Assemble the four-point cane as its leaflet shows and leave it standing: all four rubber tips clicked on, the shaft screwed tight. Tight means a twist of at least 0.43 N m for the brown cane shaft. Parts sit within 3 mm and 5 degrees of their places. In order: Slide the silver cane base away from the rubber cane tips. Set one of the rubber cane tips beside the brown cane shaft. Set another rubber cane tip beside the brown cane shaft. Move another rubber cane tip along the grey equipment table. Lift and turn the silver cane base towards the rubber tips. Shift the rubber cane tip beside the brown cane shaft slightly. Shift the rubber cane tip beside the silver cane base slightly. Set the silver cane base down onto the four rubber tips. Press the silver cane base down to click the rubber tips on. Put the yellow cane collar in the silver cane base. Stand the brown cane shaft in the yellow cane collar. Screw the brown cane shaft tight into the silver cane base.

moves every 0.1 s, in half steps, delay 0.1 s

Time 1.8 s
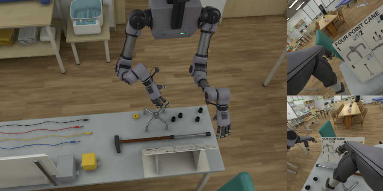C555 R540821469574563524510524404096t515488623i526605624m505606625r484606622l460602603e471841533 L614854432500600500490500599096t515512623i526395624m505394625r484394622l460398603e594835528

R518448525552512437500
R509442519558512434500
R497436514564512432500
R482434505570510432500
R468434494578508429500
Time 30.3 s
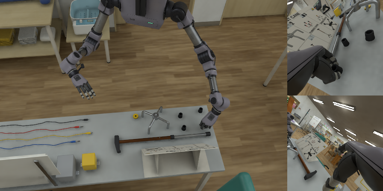C555 R422840483536582455551442436096t515488623i526605624m505606625r484606622l460602603e415839592 L611911467499600500573501568018t515469624i522436625m505437625r488459557l473461553e607827549

Lt502485496m500508498r500499499
Ll500499499
hold
hold
hold
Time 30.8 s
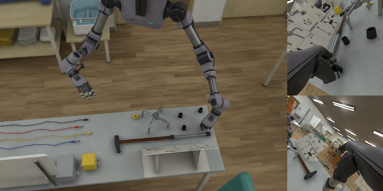C555 R422840483536582455551442436096t515488623i526605624m505606625r484606622l460602603e415839592 L611912466500600500573500569016t515469624i522437624m505438625r488458556l472460551e607827549

L500502504
L502506506
L502508504
L500508500
hold
hold
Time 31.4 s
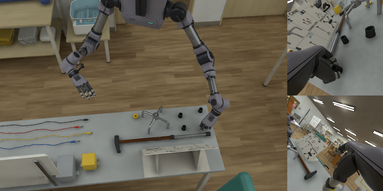C555 R422840483536582455551442436096t515488623i526605624m505606625r484606622l460602603e415839592 L611913467500600500573500569016t515469624i522437624m505438625r488458556l472460551e606827548

hold
Lt501492498i500504499m500504498
Lt500501500i500501500m500501500
Li500499500m500499500
Li500499500m500499500
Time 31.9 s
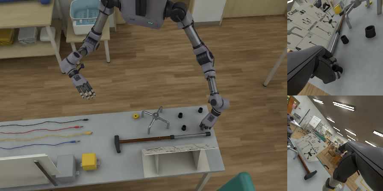C555 R422840483536582455551442436096t515488623i526605624m505606625r484606622l460602603e415839592 L611913467500600500573500569018t515470624i522437625m505438625r488458556l472460551e606827548

Lt500500499i500499500m500499500
Li500499500m500499500
Lt500504500i500495500m500495500
Lt500509500i501490500m500489499r500501505l500501504
Lt500513500i501488500m500486499r500502506l501503505
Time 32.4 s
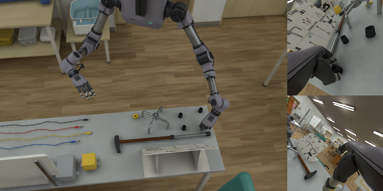C555 R422840483536582455551442436096t515488623i526605624m505606625r484606622l460602603e415839592 L611914467500600500573500569030t515475624i523430625m505431625r488458557l472460552e606827548

Lt500511500i501489500m500489500r500502506l501502506
Li501494501m500495501r500501505l500501504
Li500498501l500500503
Li500501500l500500502
Lr500500501
L498484502
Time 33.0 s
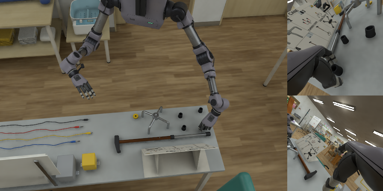C555 R422840483536582455551442436096t515488623i526605624m505606625r484606622l460602603e415839592 L611914467500600500573500569051t515486624i523420626m505421626r489460565l473462559e606827548

L496456502
L477450515500498500500
L442464536500494500500
L411480554500492500500
L401492558500492502500
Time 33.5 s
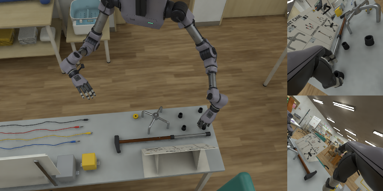C555 R422840483536582455551442436096t515488623i526605624m505606625r484606622l460602603e415839592 L603904472501600500571499571050t515486624i523421625m505421626r489460566l473462559e614828565

L401496556500492502500
L405496556500490502500
L409496554500490502500
L413498551500492500500
L438498538500496500500
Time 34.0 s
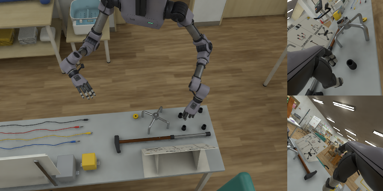C555 R422840483536582455551443436096t515488623i526605624m505606625r484606622l460602603e415839592 L578903487500600500565500576050t515486624i523421625m505421626r489460566l473462559e607836583

L473498516
L496498502
L502500498500500500500
hold
hold
